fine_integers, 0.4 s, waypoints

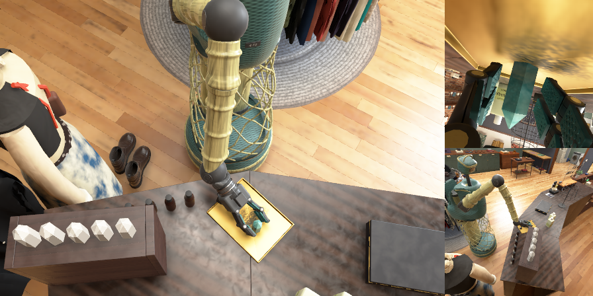R 860 -151 40, 74 47 -49, -54 84 0, 54. Camera 1169 -373 1351, -41 12 -90, 22 98 3
86039,-15115,3999,-5893,20186,3411,5352

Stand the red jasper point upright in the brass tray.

80994,-19699,8645,-5601,20232,3229,5350
